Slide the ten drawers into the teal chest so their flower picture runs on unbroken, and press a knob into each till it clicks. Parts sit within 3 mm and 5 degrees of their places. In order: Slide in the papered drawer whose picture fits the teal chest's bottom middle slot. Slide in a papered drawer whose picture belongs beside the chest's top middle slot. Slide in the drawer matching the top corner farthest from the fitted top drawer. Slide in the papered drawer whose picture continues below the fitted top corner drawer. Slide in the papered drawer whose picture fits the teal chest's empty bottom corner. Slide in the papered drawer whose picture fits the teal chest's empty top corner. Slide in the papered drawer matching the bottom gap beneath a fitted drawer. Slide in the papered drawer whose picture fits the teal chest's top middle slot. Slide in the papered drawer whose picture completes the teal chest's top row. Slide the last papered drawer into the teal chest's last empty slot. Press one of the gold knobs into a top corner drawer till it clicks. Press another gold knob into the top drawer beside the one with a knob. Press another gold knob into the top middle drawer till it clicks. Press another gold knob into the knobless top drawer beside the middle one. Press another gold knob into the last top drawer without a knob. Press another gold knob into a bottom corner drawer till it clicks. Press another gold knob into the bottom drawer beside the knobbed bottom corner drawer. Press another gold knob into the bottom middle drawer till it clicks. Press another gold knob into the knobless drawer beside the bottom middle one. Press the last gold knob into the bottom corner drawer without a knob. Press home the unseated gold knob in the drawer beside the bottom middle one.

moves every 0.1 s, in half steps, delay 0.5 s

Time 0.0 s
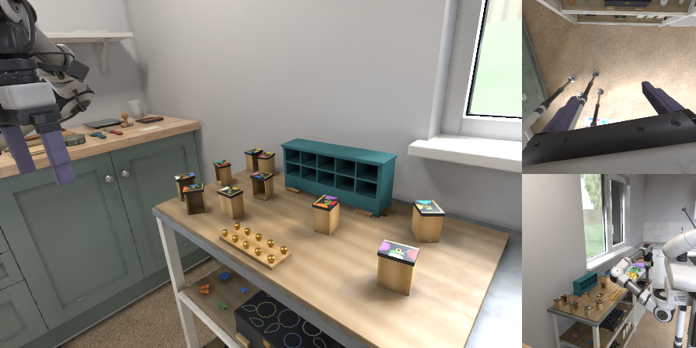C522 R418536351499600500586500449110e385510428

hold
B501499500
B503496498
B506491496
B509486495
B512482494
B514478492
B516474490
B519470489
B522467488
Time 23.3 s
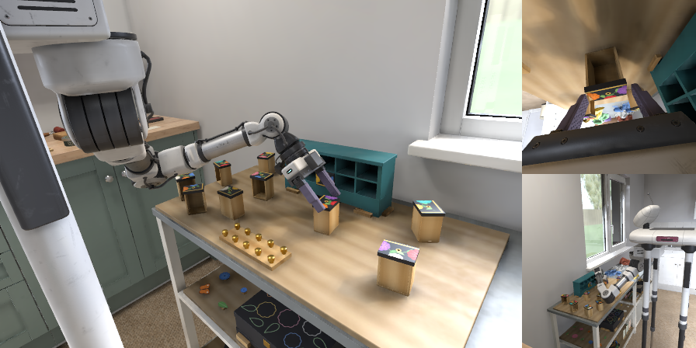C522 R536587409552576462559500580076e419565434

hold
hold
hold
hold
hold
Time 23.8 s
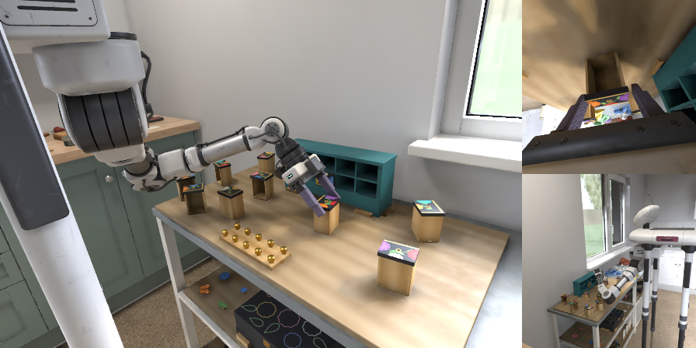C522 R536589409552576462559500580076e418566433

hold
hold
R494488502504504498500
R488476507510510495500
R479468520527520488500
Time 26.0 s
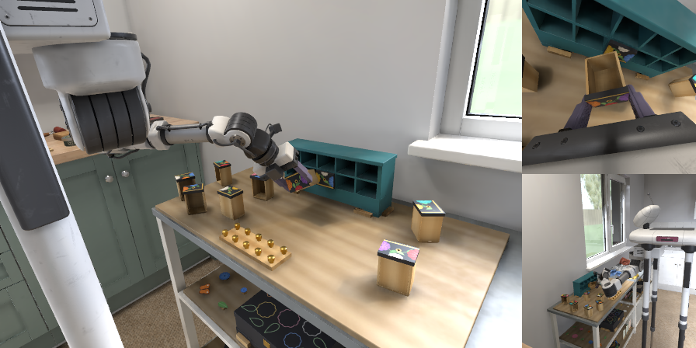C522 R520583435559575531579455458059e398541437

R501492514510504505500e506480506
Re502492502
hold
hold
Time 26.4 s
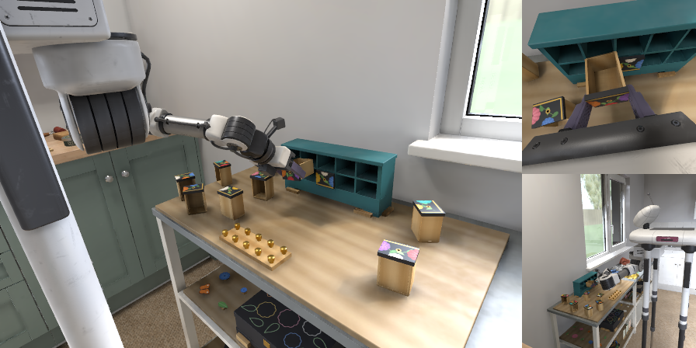C522 R517578445555566552572495431059e400525441

R502500500
R504500504
R507500508
R509500509500500498500
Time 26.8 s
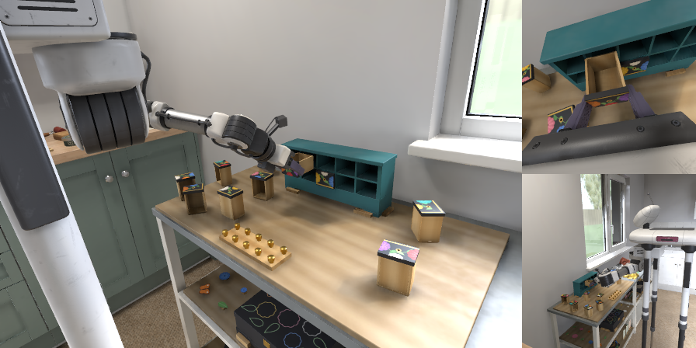C522 R517577447554565554571500429059e401522442

R509500507
R509500507
R509500507
R509500507
hold
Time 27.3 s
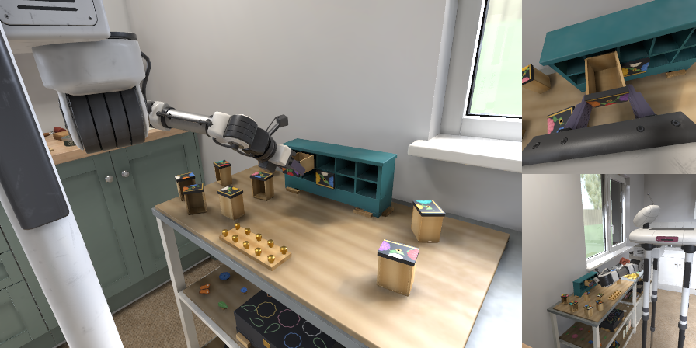C522 R518577448554565554571500429059e402522442

hold
hold
R509500509
R517500519
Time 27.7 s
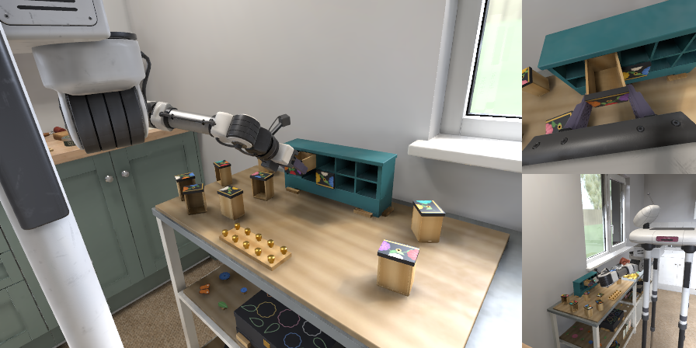C522 R520577449555564554571499429059e403523443

R524500524
R524500526e523490510
R522500522e521494509
R515500517500500500510
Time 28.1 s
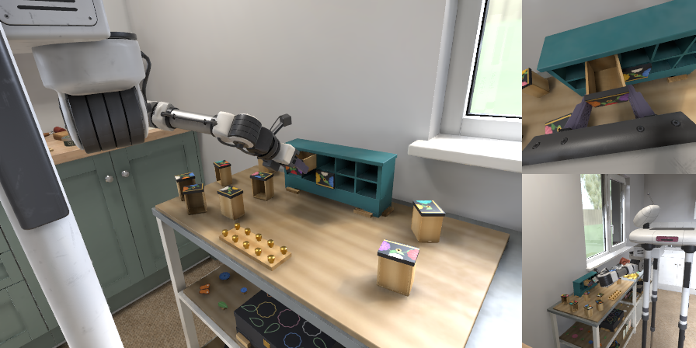C522 R520578450555564554571499429059e403523443

R509500507500500500508
hold
R500500500
hold
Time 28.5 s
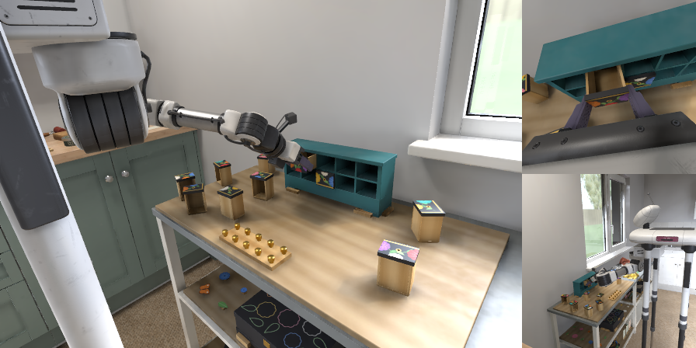C522 R526577455555564554570499429059e408522445

hold
R498500498
R487500487
R476500478
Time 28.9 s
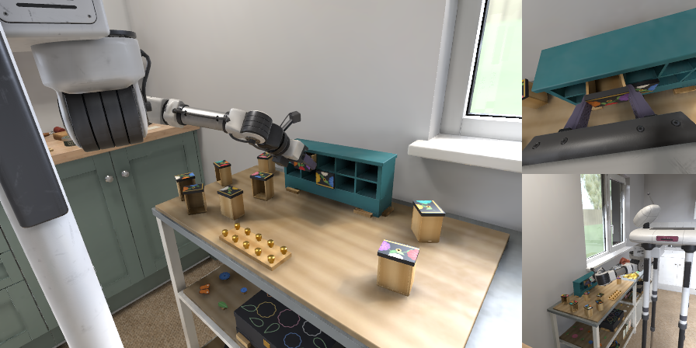C522 R527577457555564553570499429060e409522445

R480500475
R490500479
R505500482e512498505
R517500487
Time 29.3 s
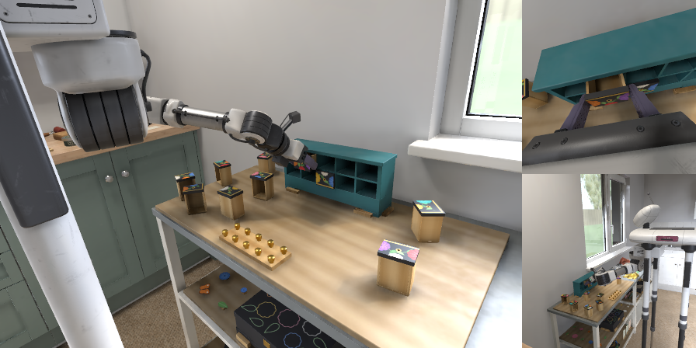C522 R526577456555564553570499429067e408523445

R524500502
R525500516
R522500522
R519500519
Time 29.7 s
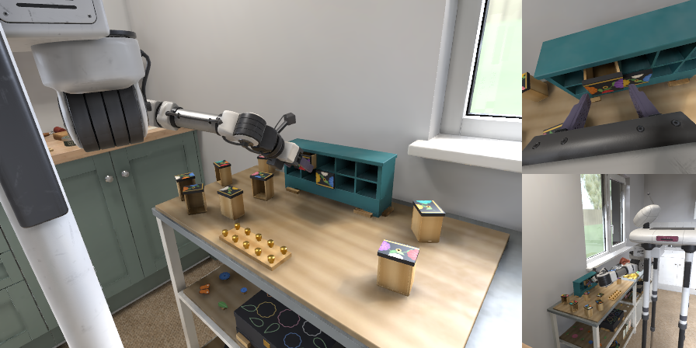C522 R524577451555564553570499429067e406523444

R513500511
R507500508
hold
hold
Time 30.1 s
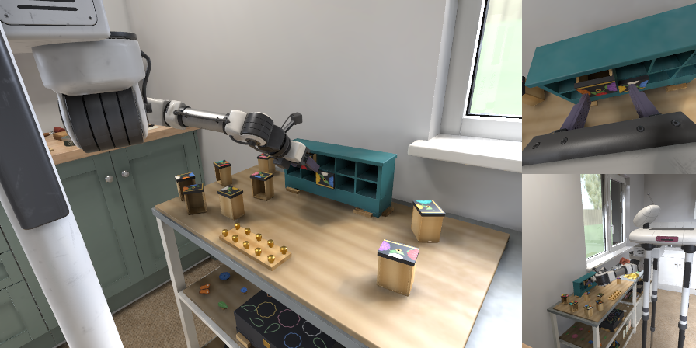C522 R529577453555564554570499429067e411524446

R502500502500500500500
hold
R502498500
R501492490
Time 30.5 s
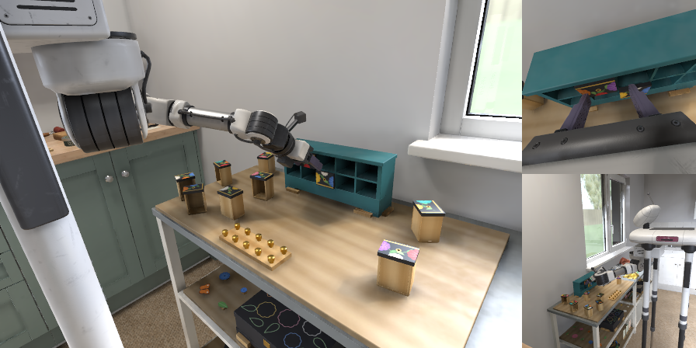C522 R530577455555565554571499429067e413524447

R502482474500502504500e513478507
R514462451499504514500e549454516
R531442432498506524509
R552436420496512534500
R566444417495516542500e647412511
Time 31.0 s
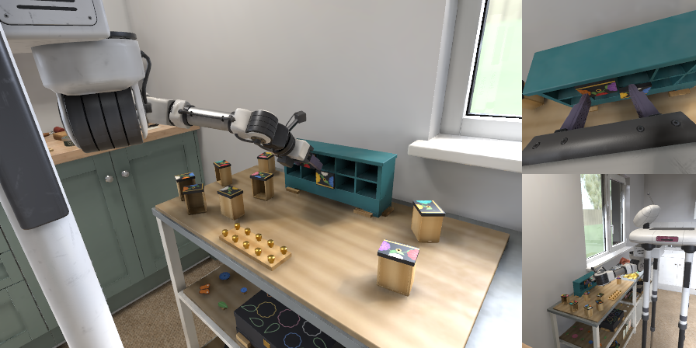C522 R530577454554565554571499430067e413524447

R578452416494520551500
R586464416492524557500
R590480415486530559500
R590496417482534559500e665482448
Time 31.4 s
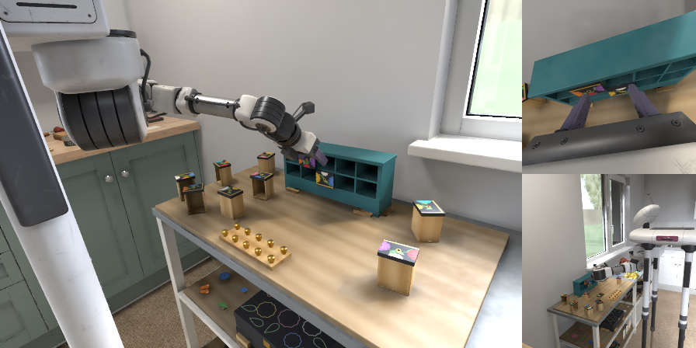C522 R533569445549570552569505428067e422516450

R591512421478536560500
R591526425474536556500
R589544429472536552500
R583558434471534546500
